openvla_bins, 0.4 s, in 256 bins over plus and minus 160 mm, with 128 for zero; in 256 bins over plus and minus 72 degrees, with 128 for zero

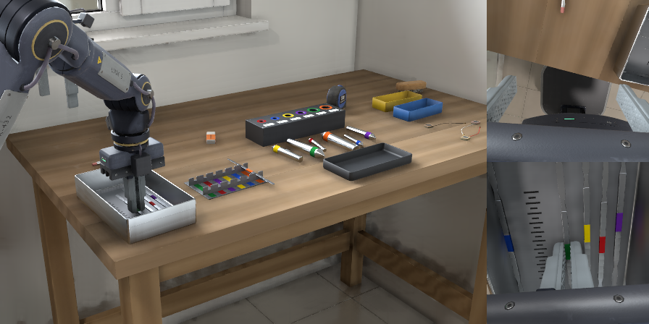R -205 82 1208, 1 92 38, 80 -23 55, 6. L -383 -137 1303, 1 93 38, 68 27 -68, 110. Camera 549, -1 -93 -38

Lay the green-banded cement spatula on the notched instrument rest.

128 128 128 128 128 128 6 128 128 128 128 128 128 255
